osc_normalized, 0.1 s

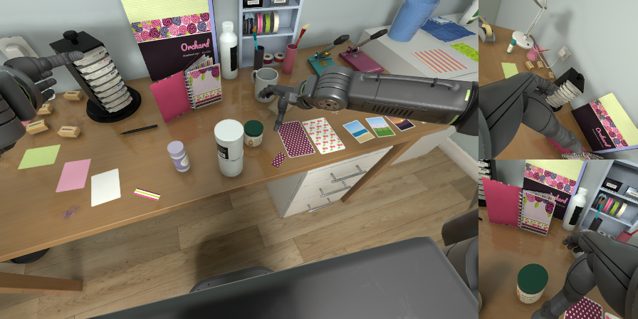R 534 -185 123, 7 42 -90, 99 6 10, 81, tips 13 -23 96, 18 101 97, 4 101 98, -11 102 95, -24 99 77. L 504 212 340, 86 -46 -24, -37 -86 34, 81, tips 13 10 103, 18 -89 104, 3 -89 105, -11 -90 102, -24 -88 86. Camera 122 -15 536, 54 -12 -83, -21 -98 0

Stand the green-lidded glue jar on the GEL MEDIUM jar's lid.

[0.006, 0.024, -0.048, 0.000, 0.000, 0.000, -1.00, -0.003, 0.030, 0.020, 0.000, -0.037, 0.025, 0.000, -0.034, 0.023, 0.000, -0.025, 0.019, 0.003, -0.027, 0.028, 0.000, 0.000, 0.000, 0.000, 0.000, 0.000, -1.00, 0.000, 0.000, 0.000, 0.000, 0.000, 0.000, 0.000, 0.000, 0.000, 0.000, 0.000, 0.000, 0.000, 0.000, 0.000]
